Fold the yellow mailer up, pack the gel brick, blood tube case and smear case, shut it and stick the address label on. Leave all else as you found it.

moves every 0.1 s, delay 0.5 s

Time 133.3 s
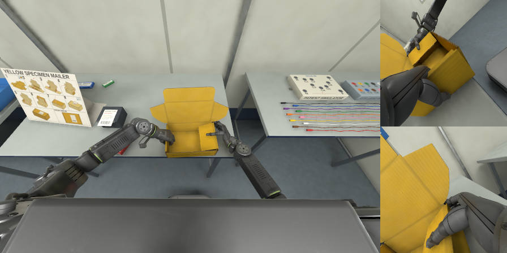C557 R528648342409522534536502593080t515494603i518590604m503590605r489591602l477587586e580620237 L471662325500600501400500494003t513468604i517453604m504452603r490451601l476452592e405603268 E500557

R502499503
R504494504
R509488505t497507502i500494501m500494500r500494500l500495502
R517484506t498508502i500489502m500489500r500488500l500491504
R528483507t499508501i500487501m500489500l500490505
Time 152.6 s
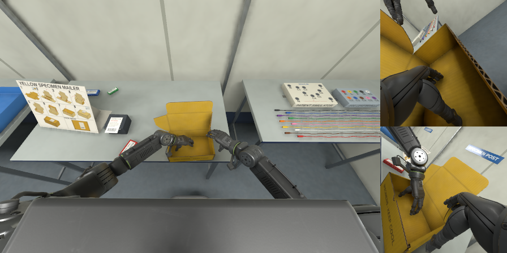C557 R531649320474592531441460570080t513489603i518589604m503590605r489590602l477588586e595612228 L492682328503600502405503469080t513512603i517411604m503407604r489410602l476413586e424614269 E500557

R474510484486488486500 L495460496m501508501
R473510488487485486500 L492445494t500502500m500499499
R475510497491481489500 L489437490t500507498m499495498
R477511507494478492500 L479443488500498498500
R478513514496476494500 L463458487501494496500
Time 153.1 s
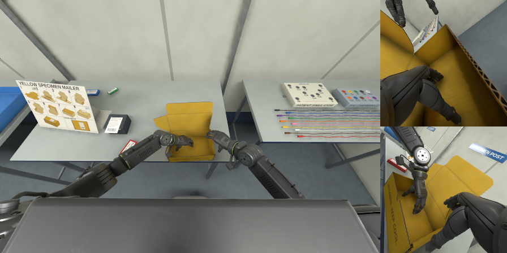C558 R529650318477594526437465569080t513489603i518589604m503590605r489590602l477588586e594613229 L492681327503600502405503469080t512507604i517411604m504412607r489410602l476413586e423613268 E500557

R479514516497475494500 L448474484502490494500t500502499
R479516516497475494500 L437484483503487493500
R481522513497477494500 L432489481504486492500
R485533510498479495500 L431490481504485492500
R490543507499484496500 L435491491504486492500
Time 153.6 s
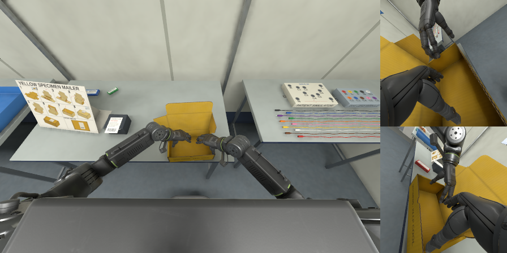C558 R519654316489599508418486556080t513489603i518589604m504590605r490590602l477588586e591615241 L488661324504600502405504468080t512509604i517411604m503411605r489410602l477413586e413609266 E500557

R495551503499490498500 L443491510504488492500
R498549501 L450491530505489492500
R501541500 L456491544506490491500
R501531500 L460491552507491492500
R501525499 L465490555507492492500
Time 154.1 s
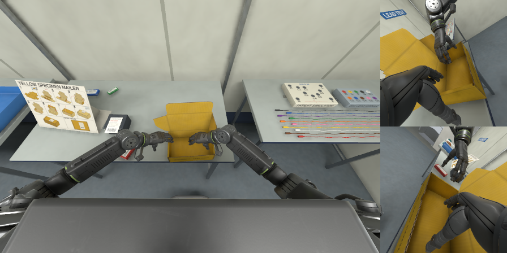C558 R512664321495600502404495527080t513489603i518589604m504590605r490590602l477588586e585614259 L464655318513599508414515452080t512510603i517411604m503411605r489410602l477413586e393600251 E500557

R501518499 L476491557505493494500
R501511498 L494491558
R501509498 L515493549
L533495531501499500500
Rt501503501 L536497506
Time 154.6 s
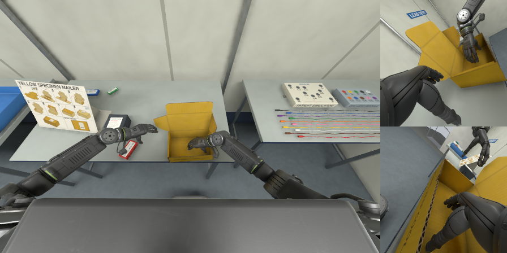C558 R511681322496600500402496521080t513489603i518589604m504590605r490590602l477588586e578616262 L445651332523596517424529442080t512510603i517411604m503411605r489410602l477413586e386592248 E500557

L524499481
Rm499501501 L510499464
Rt500505501 L501500456
Rt500505502 L502500454500498500500
L509500455500496500500
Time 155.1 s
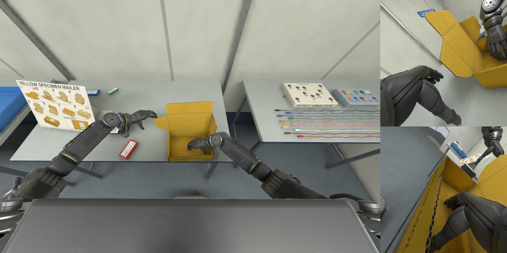C558 R511682323496600501402496521080t513487602i518589604m504589604r490590602l477588586e576616263 L446649351526594522428534440080t512510603i517411604m503411605r489410602l477413586e395598260 E500557

Rt501506502m499502502 L518500458499494500500i501500500
Rt501507502 L527500461500492499500
L534499468500491499500
Rt501507502 L540499475500490499500i501499500
L543499484500489500500i503499500
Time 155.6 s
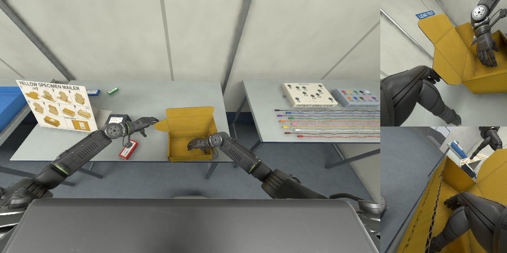C557 R511682323496600501402496521080t512487602i518589604m504589604r490590602l477588586e576616263 L450648338525594523429534439080t512510603i517411604m503411605r489410602l477413586e390596253 E500557

Rt501508502 L545500493500488500500
L545500504500487500500
L544500515500487500500i503498499
Rt502508502 L539500522500487500500
R501509499t502509502 L533500527500488501500i502497499
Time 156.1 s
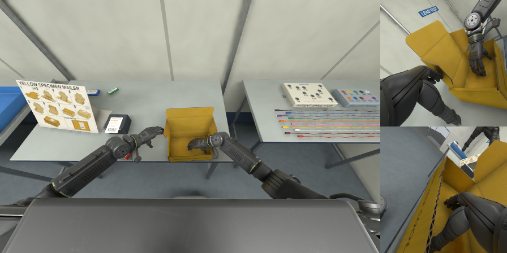C557 R511682323496600502402496521080t512488602i518589604m504589606r490590602l477588586e577616263 L461648324524594525437535431080t512510603i516412604m503411605r489410602l477413586e391600240 E500557

Rm499501500 L524500523500490501500i500496499
Rt502509502 L514500516i499498499m501498500
Rm499500500 Li498500500
Rt502507502 Lr501497499
Rt502506501m499499501 L496500494500502500500
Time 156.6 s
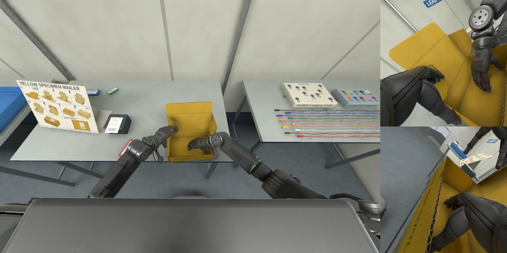C557 R511682323496600502402496521080t512488603i518589604m503590606r490590602l477588586e576616264 L477648327519594529450535421080t512510603i519413605m503412605r489410602l477413586e414617234 E500557

Rt502505501 L488500480500505500500r501496499
Rt501504500m499499501 L481501466500508500500
Rm498498501 L476501457500510500500
L479501462499509500500r500501500
Rt501505501 L486500475
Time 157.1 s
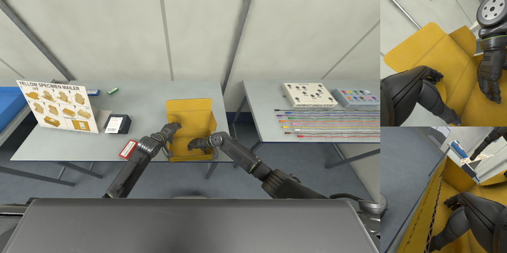C557 R511682323497600501402497521080t513489603i518589604m504591605r490590602l477588586e576616264 L482648331516594531455535418080t512510603i518410604m503410605r489412603l477413586e426622236 E500557

Rm499498501
Rt502506502 L499501497
Rm499497501
hold
Rt502506501
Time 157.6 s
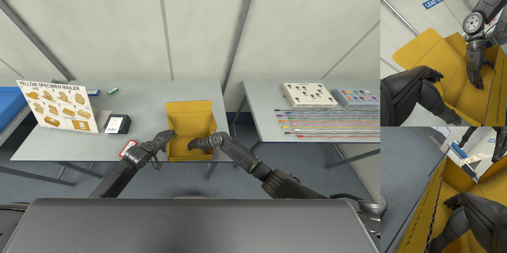C557 R511682323497600501402497521080t512488602i518589604m503591605r490590602l477588586e576616264 L475648318519594529447535423080t512510603i518411604m503410605r490409602l477413586e413616228 E500557

hold
L500500502
L500501503
Rt502506502m499497502
Lr499499500
Rm499496502
hold
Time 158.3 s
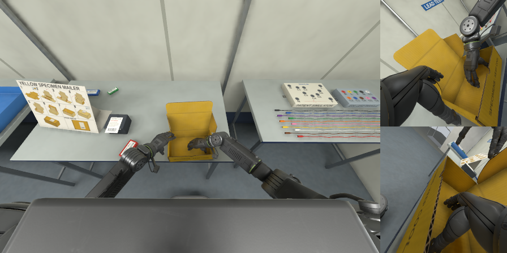C557 R511682323497600501402497521080t513488602i518589604m503590605r490590602l477588586e576616264 L474648316519594528446534423080t512510603i518411604m504410605r490410602l477413586e410614226 E500557

Rt501506501
hold
hold
Lr499498500
hold
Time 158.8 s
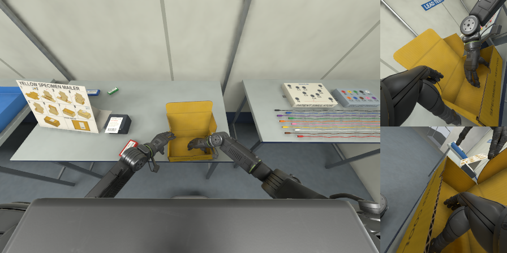C557 R511682323496600501402496521080t513488602i518589604m503590605r490590602l477588586e576616264 L474648317519594528446534423080t512510603i518411604m504410605r490411602l477413586e410614226 E500557

hold
Lr500499499
hold
Rt502505501m499495501
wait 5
Rm499495502
hold
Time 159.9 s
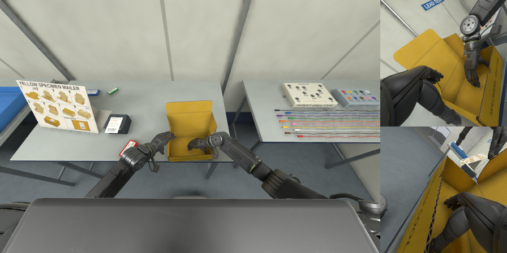C557 R511682323497600501402496521080t513488602i518589604m503590605r490590602l477588586e576616264 L474648317519594528446534423080t512510603i518411604m504410605r489410602l477413586e410614226 E500557

Rm499494502
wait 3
L500483500496498493500t500493502i500502501m500503500r500502500l500502501
L499467499491496487500t500490502i500508501m500508500r500508500l500506503
L498452498487494482500i500512501m500512500r500513500l500504502e490494504
Rt501505501 L498448497486494481500t500495500i500505500m500510500r500506500l500505502
Rm499493501 L498447497486494480500t500497500i500504500m500505500r500505500
L499448498486493480500t500495500i500505500m500505500r500505500l500504501
L503451507486491481500t500490500i500511500m500510500r500511500l500505501
Rt501506501m499493502 L507455517486488483500t500498500i500501500m500501500r500505500l499501500
Rt501506502 L510459527487485484500t501491500i500503500m500502500r500505500l499502499
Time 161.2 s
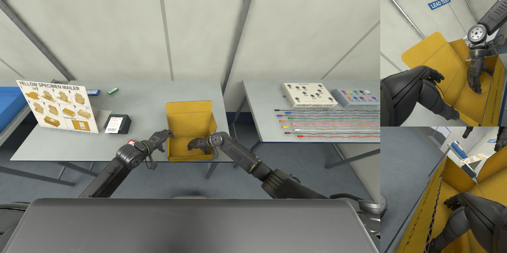C557 R511682323496600501402496521080t513488602i518589604m503590605r490590602l477588586e576616264 L474640316528593522452534419071t512502605i518419606m504417605r489418602l477419590e408613227 E500557

L512461532487483485500t500499500i500504500m500504500r500503500l499500499
Rt501507502 L513462535488483486500t500498500i500504500m500505500
Rt501507502 L513463536488483486500t500498500i500504500m500505500r500505500l500503499e522506551
L513465537489484487500i500505500m500505500r500505500l500504500e510496554
L512469540490485489500t500497500m500505500r500505500l500504500e498487555
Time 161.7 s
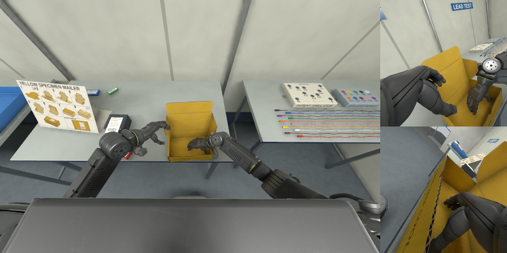C557 R511683323497600501402496521080t513488602i518589604m503590605r490590602l477588586e576616264 L475620317551586509470528409052t512493605i518428605m504429606r489429602l478429593e407613232 E500557

Rt501506501 L510478546493490492500t500497500i500505500m500504500l500503500e489478555
L508489551t500496500i500505500m500505500r500504500l500505500e489475551
L510500546499497498500t500496500i500505500m500505500r500504500e497482538
L512509536t500495500i500506500m500506500r500505500l500505500
L515515521t500495500i500506500m500506500r500505500l500505500
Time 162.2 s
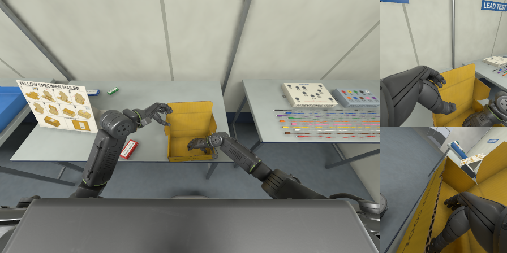C557 R511682323496600501402496521080t513488602i518589604m503590605r490590602l477588586e576616264 L480604330565576508496514401044t513490605i518433606m504433606r489434602l477433592e417617250 E500557

Rm498493502 L515519510t500494500i500506500m500506500r500505500l500505500
L512521503t500494500i500506500m500506500r500505500l500505500
L506521500t500494500i500506500m500506500r500505500l500505500
L503520500t500494500i500506500m500506500r500505500l500505500
L501518500t500494500i500506500m500506500r500505500l500505500
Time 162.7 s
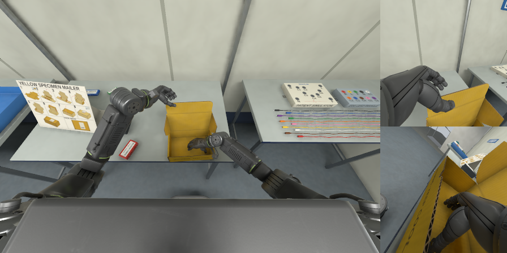C558 R511682323496600501402496521080t513488602i518589604m504590605r490590602l477588586e576616263 L484600347569572510506507400031t513485605i518441606m504441606r489440602l477439592e416610268 E500557

L500513500t500493500i500506500m500506500r500505500l500505500
L500507499501500500500t500493499i500507499m500506499r500505500l500505500
L500503494508500501500t500493499r500505500l500506500
L501502489515500501500t500494500r500505500l500505500
Rt500506501 L501504484522500502500t500492497i500504498r500508500l501507500
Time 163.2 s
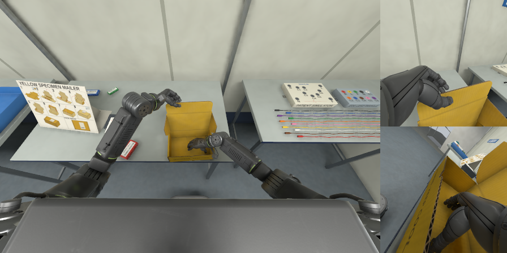C557 R511682323496600501402496521080t513488602i518589604m503590605r490590602l477588586e576616264 L488607349569572510507508401013t513476605i518450606m504450606r489448602l477447592e419612267 E500557

L501505482525500502500t501485494i499509497m500504498
L501507482526500502500t502480490i499513494m500506497
Rm499492502 L501508483526500502500t501481491r501504498
L502511484526500501500i497515493m500506497r501505498
L502513485526501502500t498481492r501504498
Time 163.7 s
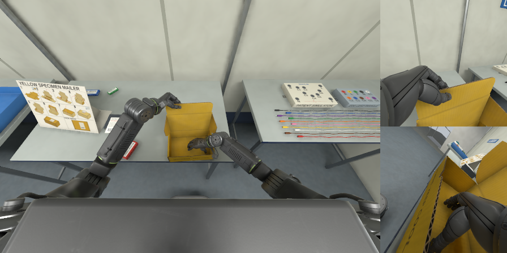C558 R511682323496600501402496521080t513488602i518589604m503590605r490590602l477588586e576616263 L488610348569571515507514401000t513469605i518456606m504457605r489456602l476455592e419614263 E500557

L503516486526501502500t496481492i493514494
L503518487526500502500
L503521489526500502500t494483493i493517493
Rt502506501 L502524491525500502500t497484493i497516494
R501509500499500500500 L502526493525500502500
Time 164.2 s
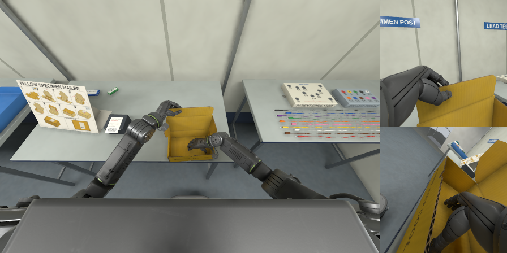C557 R511682323496600501402496521080t512488602i518589604m503590605r490590602l477588586e576616264 L488612342567563539506547412000t517467604i523456606m503459605r489461602l477460592e418618247 E500557

Rm501491502 L503528495525499502500
L503528497525499502500
Rt503506502 L503528498524499502500
L503527499524500502500i494512495l501504498
L502526501524500501500
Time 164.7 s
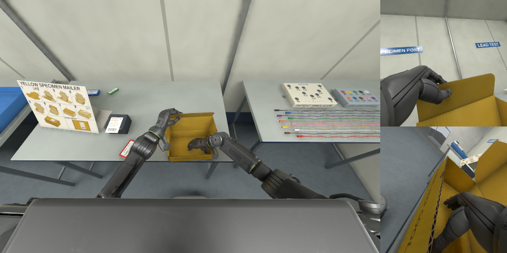C557 R511683324496600502402496521080t511488602i518589604m502590605r490590602l477588586e576616265 L488615337566546559504576435000t519463603i522453607m502457605r489460603l477459592e422620235 E500557

L502525502524500501500t499480491i496509496m502507497
L501525504523500501500t500484493i499507497m501505497r503508497l502504499
Rm501492501 L501521504518500500500t500494498i500502499m500502499r501503499l501502500
L501516504512500500500t501500500i501499500m499500500r500501500l501500500
L502511504507500499500t501500500i501498501m500499500r500500499l500499500
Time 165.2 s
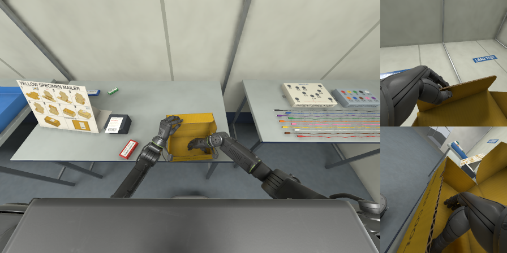C557 R511682324496600502402496521080t512487602i518589604m503590605r490590602l477588586e576616264 L489623335565524572502594467000t517467604i521457606m502455606r487455605l476455593e429622232 E500557

Rt502506501 L502506502t501500499i501497500m500499499r501500499l500499500
L502501498496500499500t501501499i501497500m500499499r501500499l501499499
Rm500492502 L502496492489500499500t501501499i500499499r501502499l500500499
L502490485484500499500t500507500i501490499m500493499r501495498l502496498
L502486479480500498500t498512500i500482499m500486499r502491496l503487497
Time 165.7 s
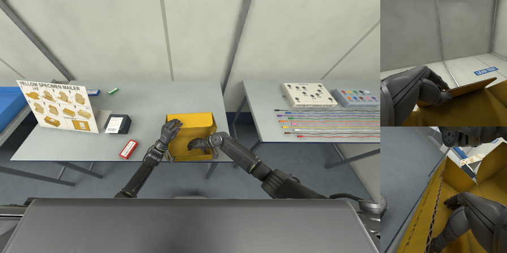C557 R511682323496600502402496521080t513487602i518589604m503590605r490590602l477588586e576616264 L489629335565502576500600497002t515470605i519457605m502454607r487451606l475452594e435624239 E500557

L502480474477500498500t497516500i498475495m502482498r503483495l502483497
Rt501506501 L502477472477500498500t497518500i498472494m502483499r502479495l502480498
L501481478483500498500t498518500i496474495m501485500r503478497l500485500
L501489487490500499500i499489501m501490500r500489500l500491500
Rm500491503 Lt500506500i500501504r500497502
